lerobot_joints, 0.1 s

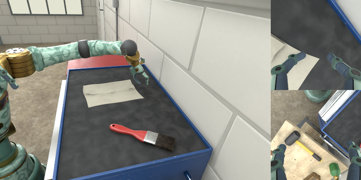R joints 147 19 -113 75 137 -101 -40, 383 -58 258, 0 0 -100, 0 100 0, 83, tips 0 -50 96, 0 49 97. L joints 93 77 -75 85 -107 86 1, 430 461 58, 31 22 -92, 95 -12 29, 30, tips 0 21 96, 0 -19 96. Torso joints 356. Camera 712 -141 425, -40 75 -52, 87 49 4
{"right_j1.pos": 147.1, "right_j2.pos": 19.3, "right_j3.pos": -112.8, "right_j4.pos": 75.1, "right_j5.pos": 137.2, "right_j6.pos": -101.3, "right_j7.pos": -39.5, "right_grip.pos": 100, "right_thumb_x.pos": 0.0, "right_thumb_y.pos": -49.5, "right_thumb_z.pos": 96.4, "right_index_x.pos": 0.0, "right_index_y.pos": 49.0, "right_index_z.pos": 96.9, "left_j1.pos": 92.7, "left_j2.pos": 77.3, "left_j3.pos": -75.2, "left_j4.pos": 85.2, "left_j5.pos": -107.0, "left_j6.pos": 85.6, "left_j7.pos": 1.3, "left_grip.pos": 36, "left_thumb_x.pos": 0.0, "left_thumb_y.pos": 21.4, "left_thumb_z.pos": 96.3, "left_index_x.pos": 0.0, "left_index_y.pos": -19.4, "left_index_z.pos": 96.4, "t1.pos": 356.4}

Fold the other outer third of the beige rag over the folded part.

{"right_j1.pos": 147.2, "right_j2.pos": 19.3, "right_j3.pos": -112.8, "right_j4.pos": 75.1, "right_j5.pos": 137.2, "right_j6.pos": -101.3, "right_j7.pos": -39.5, "right_grip.pos": 100, "right_thumb_x.pos": 0.0, "right_thumb_y.pos": -49.5, "right_thumb_z.pos": 96.5, "right_index_x.pos": 0.0, "right_index_y.pos": 49.0, "right_index_z.pos": 96.9, "left_j1.pos": 92.0, "left_j2.pos": 77.0, "left_j3.pos": -75.7, "left_j4.pos": 86.3, "left_j5.pos": -106.7, "left_j6.pos": 86.2, "left_j7.pos": -5.6, "left_grip.pos": 0, "left_thumb_x.pos": 0.0, "left_thumb_y.pos": 10.0, "left_thumb_z.pos": 92.9, "left_index_x.pos": 0.0, "left_index_y.pos": -6.0, "left_index_z.pos": 91.5, "t1.pos": 356.4}
